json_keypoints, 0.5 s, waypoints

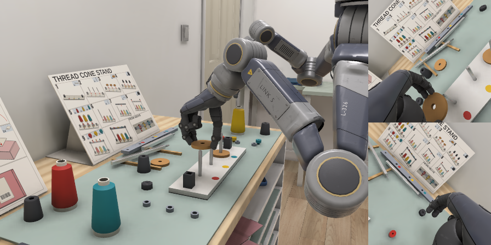R 485 -175 169, 0 0 -100, 98 18 0, 63, tips 15 8 124, 24 86 125, 7 86 125, -10 40 66, -22 39 60. L 408 222 121, 1 1 -100, -97 26 0, 47, tips 15 -14 124, 24 -75 125, 7 -76 125, -10 -42 57, -22 -41 52. Base. Camera 117 961 372, 40 -88 -25, -91 -42 0
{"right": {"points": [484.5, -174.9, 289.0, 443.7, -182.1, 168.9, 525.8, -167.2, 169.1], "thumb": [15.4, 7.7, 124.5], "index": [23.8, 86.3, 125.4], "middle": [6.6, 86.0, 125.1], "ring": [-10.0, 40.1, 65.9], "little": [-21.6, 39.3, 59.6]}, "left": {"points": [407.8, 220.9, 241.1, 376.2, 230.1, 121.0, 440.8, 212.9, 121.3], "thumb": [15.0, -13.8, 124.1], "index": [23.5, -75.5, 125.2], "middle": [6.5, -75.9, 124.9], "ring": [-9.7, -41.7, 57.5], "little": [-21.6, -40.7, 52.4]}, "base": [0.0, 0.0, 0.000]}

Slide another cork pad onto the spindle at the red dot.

{"right": {"points": [484.6, -175.0, 288.8, 443.6, -182.1, 168.7, 526.2, -167.2, 169.0], "thumb": [15.5, 7.4, 124.5], "index": [23.7, 86.7, 125.4], "middle": [6.6, 86.2, 125.2], "ring": [-10.0, 40.2, 65.2], "little": [-20.9, 39.3, 58.9]}, "left": {"points": [427.6, 197.4, 233.2, 404.8, 208.6, 113.1, 451.4, 185.5, 113.3], "thumb": [15.4, -22.7, 123.3], "index": [23.0, -71.2, 124.7], "middle": [6.6, -72.2, 124.2], "ring": [-10.2, -42.2, 57.0], "little": [-21.4, -41.1, 51.9]}, "base": [-0.1, 0.0, 0.000]}
